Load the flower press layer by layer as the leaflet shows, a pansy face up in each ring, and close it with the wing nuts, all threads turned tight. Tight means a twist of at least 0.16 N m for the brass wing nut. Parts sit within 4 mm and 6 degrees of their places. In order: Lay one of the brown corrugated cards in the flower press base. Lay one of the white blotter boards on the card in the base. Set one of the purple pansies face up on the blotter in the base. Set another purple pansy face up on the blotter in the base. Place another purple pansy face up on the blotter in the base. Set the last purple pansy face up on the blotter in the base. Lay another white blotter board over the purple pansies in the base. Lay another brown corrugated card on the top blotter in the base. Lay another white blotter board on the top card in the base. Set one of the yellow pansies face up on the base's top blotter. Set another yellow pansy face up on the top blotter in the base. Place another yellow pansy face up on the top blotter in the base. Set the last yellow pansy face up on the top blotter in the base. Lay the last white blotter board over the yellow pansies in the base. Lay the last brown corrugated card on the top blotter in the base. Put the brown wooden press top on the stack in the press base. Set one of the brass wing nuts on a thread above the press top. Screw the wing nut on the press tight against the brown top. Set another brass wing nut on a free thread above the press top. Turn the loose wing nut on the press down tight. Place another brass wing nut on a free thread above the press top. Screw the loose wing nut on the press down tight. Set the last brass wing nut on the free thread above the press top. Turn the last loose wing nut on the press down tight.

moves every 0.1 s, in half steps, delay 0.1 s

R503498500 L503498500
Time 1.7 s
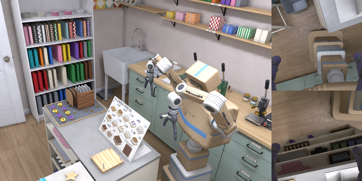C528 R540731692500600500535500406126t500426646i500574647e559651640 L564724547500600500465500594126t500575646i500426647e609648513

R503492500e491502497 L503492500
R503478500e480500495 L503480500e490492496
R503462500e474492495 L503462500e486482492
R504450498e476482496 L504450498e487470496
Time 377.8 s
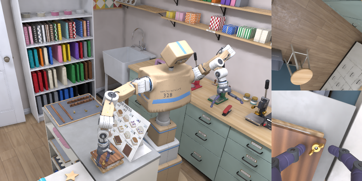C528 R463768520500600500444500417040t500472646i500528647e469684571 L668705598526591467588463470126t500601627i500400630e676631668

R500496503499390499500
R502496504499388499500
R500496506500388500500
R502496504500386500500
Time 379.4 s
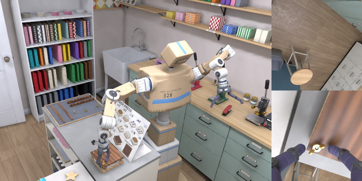C528 R463768520500600501535499594040t500472646i500528647e470681571 L668705598526591467588463470126t500601627i500400630e676631668

R502496504500390500500
R500496503500386500500
R502496504500388500500
R502496504499418499500
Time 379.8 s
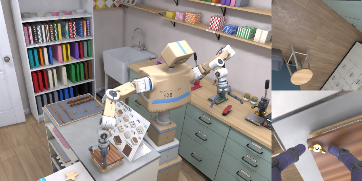C528 R463768520500600501456499590040t500472646i500528647e469681571 L668705598526591467588463470126t500601627i500400630e676631668

R502496504500460500500
hold
hold
hold
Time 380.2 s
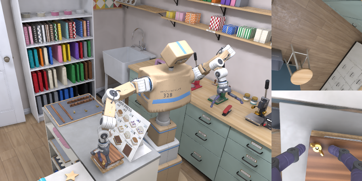C528 R463768520500600501433499574040t500472646i500528647e470680571 L668705598526591467588463470126t500601627i500400630e676631668

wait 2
R500496506
hold
R499496504
hold
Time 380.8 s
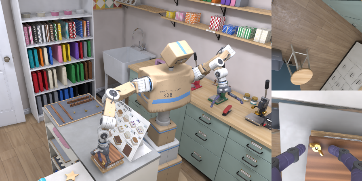C528 R463768520500600500433499574040t500472646i500528647e469680571 L668705598526591467588463470126t500601627i500400630e676631668

hold
Rt500505500i500495500
R502498504
Rt500505500i500495500
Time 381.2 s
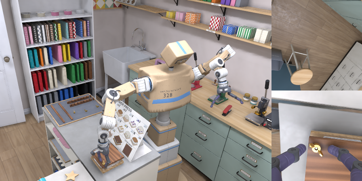C528 R463768520500600501433499574036t500474646i500526647e469680571 L668705598526591467588463470126t500601627i500400630e676631668

R502500504t500505500i500495500
Rt500505500i500495500
Rt500505500i500495500
Rt500505500i500495500
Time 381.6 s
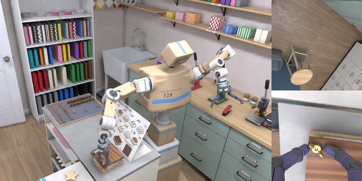C528 R463768520500600501433499574024t500480646i500521647e469681571 L668705598526591467588463470126t500601627i500400630e676631668

Rt500505500i500495500
Rt500505500i500495500
Rt500500501i500495500
Rt500499500i500495500
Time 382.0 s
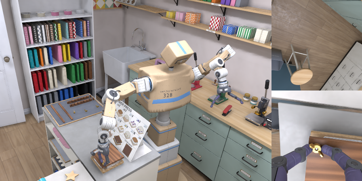C528 R463768520500600500433499574014t500485647i500515647e469681571 L668705598526591467588464470126t500601627i500400630e676631668

R502496504497506500500t500504498i500496498
R502496504497544500500t500512495i500487494
R502496504500586500500t500518492i500479489
R500496503500608500500t500518492i500476488
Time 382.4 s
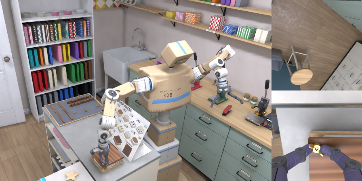C528 R463768520500600499450500587011t500486646i500513646e468681572 L668705598526591467588463470126t500601627i500400630e676631668

R500496503500610500500
R500496506500612500500
R500496506500612500500
R502496504500612500500
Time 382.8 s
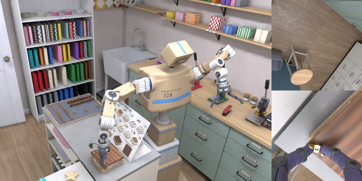C528 R463768520500600500528500596009t500487645i500513646e469683572 L668705598526591467588464470126t500601627i500400630e676631668

R502496504500612500500
R502496504500610500500
R500496503500606500500
R502496504500584500500
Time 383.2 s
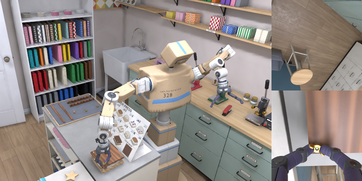C528 R463768520500600500589500546009t500487645i500513646e469685571 L668705598526591467588463470126t500601627i500400630e676631668

R502496504500560500500
R502496504500546500500t500514494i500480491
R502496504500542500500t500508497i500487495e506494497
R502496504500542500500t500507497i500490496
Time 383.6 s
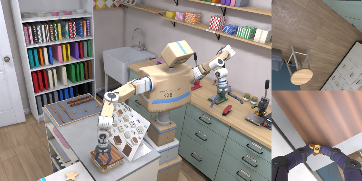C528 R463769520500600500600500500010t500487646i500513646e469685571 L668705598526591467588464470126t500601627i500400630e676631668

R502496504500542500500
R502496504500542500500
R502496504500542500500i500489496
R502496504500542500500
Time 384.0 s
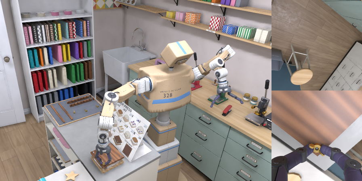C528 R463768520500600501596500473011t500486646i500514646e469685571 L668705598526591467588463470126t500601627i500400630e676631668

R502496504500542500500
R502496504500542500500
R502496504500542500500e504494496
R500496503499544501500
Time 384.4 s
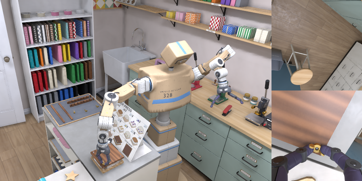C528 R463769520501600501583500444011t500486646i500514646e469686571 L668705598526591467588463470126t500601627i500400630e676631669

R500496503499542501500t500509496i500486494
R502496504500542500500t500511495i500484493
R502496504500542500500t500513495i500482492
R502496504500532500500t500514494i500479490
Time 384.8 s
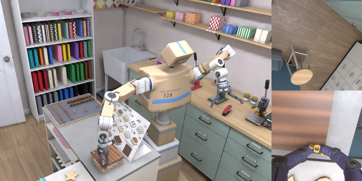C528 R463769520500600500559500420010t500487646i500513646e469685571 L668705598526591467588463470126t500601627i500400630e676631668

R502496504500498500500t500516493i500477489
hold
hold
hold
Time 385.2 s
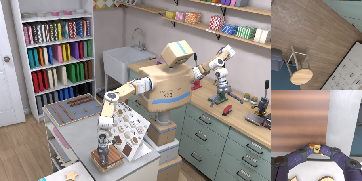C528 R463768520500600501560500420011t500486646i500514646e469686571 L668705598526591467588463470126t500601627i500400630e676631668

hold
Rt500514494i500479491
Rt500506497i500490496
Rt500499500i500501500
Rt500497500i500502500
Rt500497500i500503500
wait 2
Ri500501500
R502494504
R502486504500498500500
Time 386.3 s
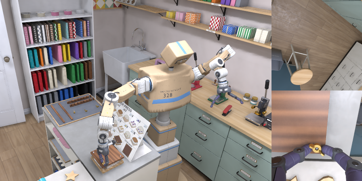C528 R463769520500600501560500420017t500483646i500517646e469686571 L668705598526591467588463470126t500601627i500400630e676631668

R503476506500494500500
R509468505500478500500
R513468507500458500500
R521474509500434500500t500499500
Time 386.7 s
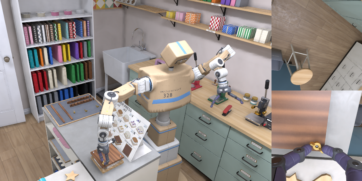C528 R463765521500600501566500425017t500483646i500517646e469684571 L668705598526591467588463470126t500601627i500400630e676631668

R526482511499412499500
R530488512499398499500i500501500
R530492512500392500500
R531492513500390500500
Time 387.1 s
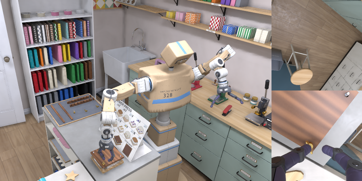C528 R468761522501600500597499474018t500482646i500517646e467681573 L668705598526591467588464470126t500601627i500400630e676631668

R533492512500388500500
R530492512500390500500e504486498
R530492512500390500500
R533492512499388499500
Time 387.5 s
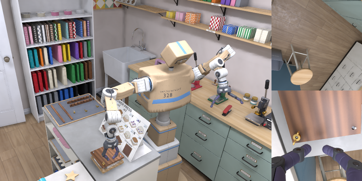C528 R474761524500600500586500552019t500482646i500518646e466680574 L668705598526591467588463470126t500601627i500400630e676631668

R530494512501392499500
R531492511501392499500
R531492511500392500500
R529492511499400499500e504490498
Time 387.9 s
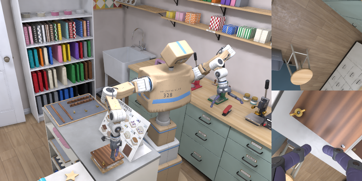C528 R481760525500600501520499598019t500482646i500518646e467678574 L668705598526591467588463470126t500601627i500400630e676631668

R524492509500410500500e506490497
R517494508500434500500e506492497
R513496507500456500500e507494496
R507496504500478500500
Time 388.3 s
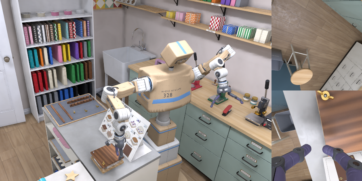C528 R486759526500600500458500591019t500482646i500518646e467677574 L668705598526591467588463470126t500601627i500400630e676631668

R503496506500492500500
R502496504
hold
hold
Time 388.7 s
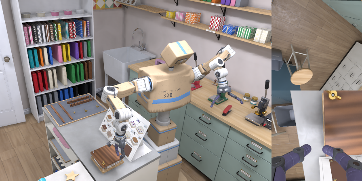C528 R487759527500600500449500586019t500482646i500518646e467676574 L668705598526591467588463470126t500601627i500400630e676631668

B499501495
B498502484
B497503470
B495504456
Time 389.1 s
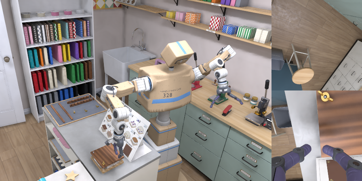C528 R483759530500600500452499588019t500482646i500518646e466676576 L666705596525591466587464467126t500601627i500400630e676631667

B494506443
B493508433
B492508428
B492508425
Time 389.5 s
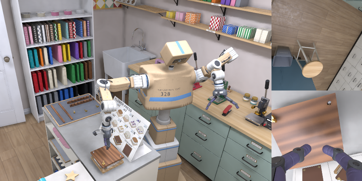C528 R459759555500600500470500595019t500482646i500518646e451676605 L652705583518591462579464450126t500601627i500400630e675631650

B492508424
B492508429
B493507437
B494506447
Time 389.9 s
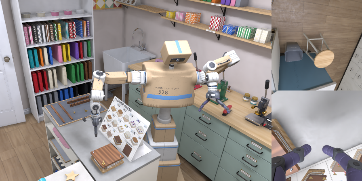C528 R442759582500600500488500599019t500482646i500518646e443676630 L636705574511591459568463436126t500601627i500400630e672631637

R501496501500500500500 B495505458
B497503473
B499501486
B500500490
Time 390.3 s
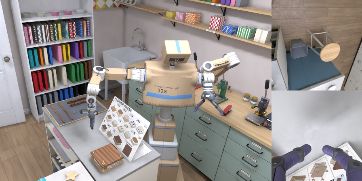C528 R434759600500600500499500600019t500482646i500518646e441676650 L627705570506591458561463429126t500601627i500400630e668631627

B500499482
B500497468
B500496454
B500495443
